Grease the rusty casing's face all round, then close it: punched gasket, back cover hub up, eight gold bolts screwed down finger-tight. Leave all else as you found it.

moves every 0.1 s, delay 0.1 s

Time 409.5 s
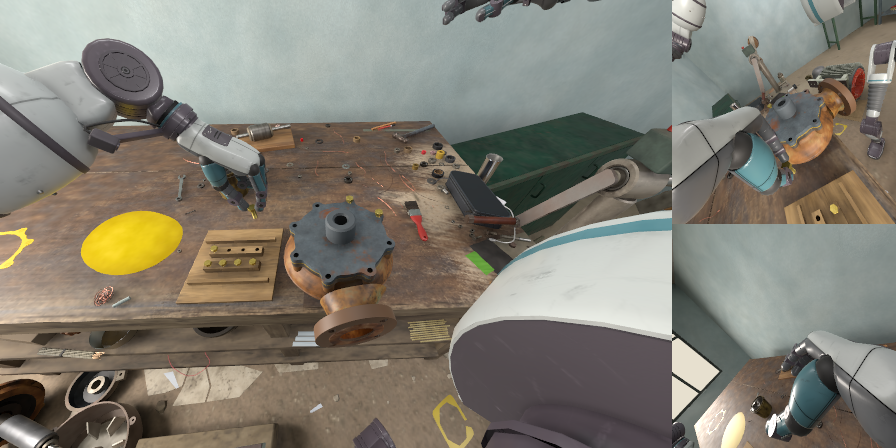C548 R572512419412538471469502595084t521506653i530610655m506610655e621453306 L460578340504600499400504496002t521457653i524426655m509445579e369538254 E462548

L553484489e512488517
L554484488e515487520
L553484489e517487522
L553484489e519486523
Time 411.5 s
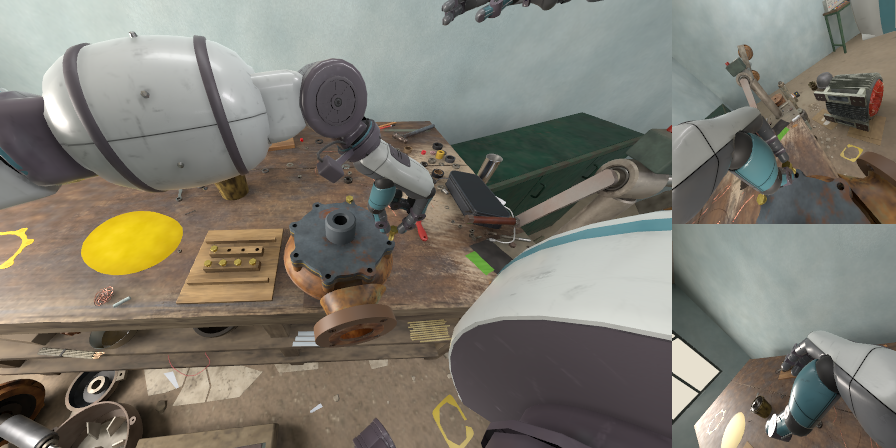C548 R572512419412538471469502595084t521506653i530610655m506610655e621453306 L528581326505600499400505496002t522457653i524426655m509444578e397529283 E462548

hold
hold
L500504500502500501500
L500509501504500501500
L500511500e499497499
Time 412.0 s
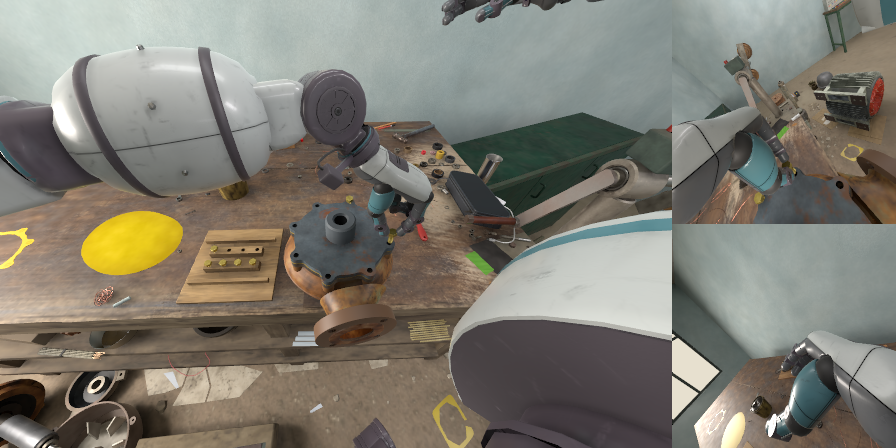C548 R572512419412538471469502595084t521506653i530610655m506610655e621453306 L528582326504600501400504496002t522457653i524426655m509444578e397528283 E462548

L500508500e500500500
L499504500501500500500
hold
hold
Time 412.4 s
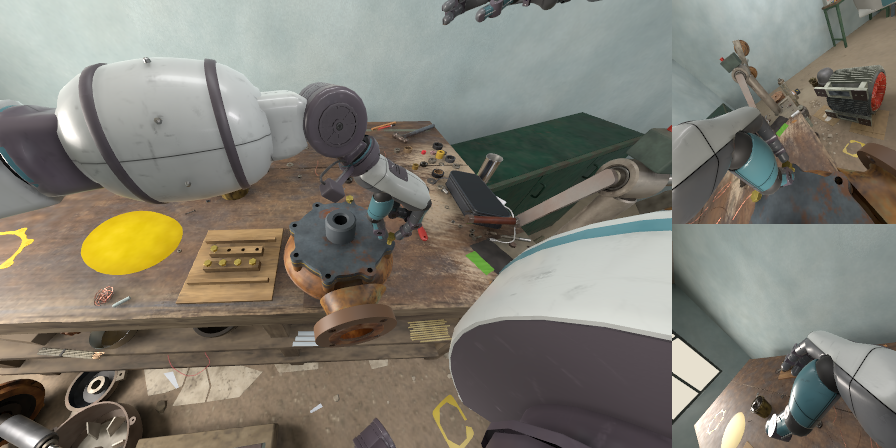C548 R572512419412538471469502595084t521506653i530610655m506610655e621453306 L528585326504600504400504496002t522457653i524426655m509444578e397528283 E462548

hold
hold
L500504500
L500508500
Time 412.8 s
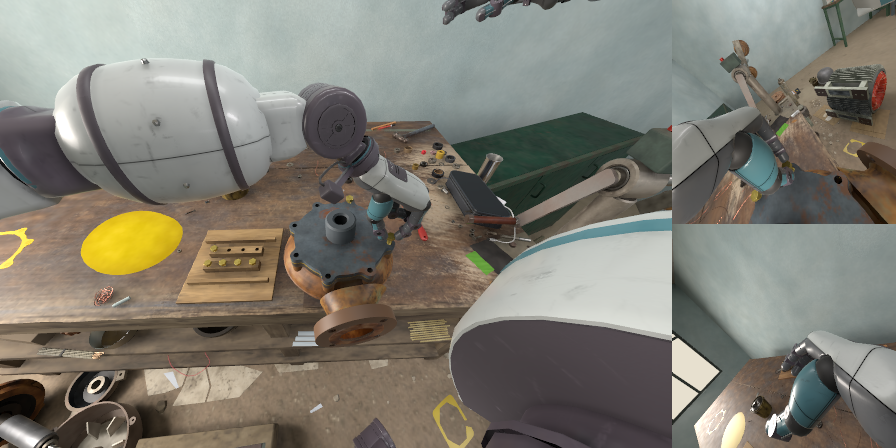C548 R572512419412538471469502595084t521506653i530610655m506610655e621453306 L527585326504600504400504496002t522457653i524426655m509444578e396528283 E462548

L500509500
L500507500
L500504500
hold
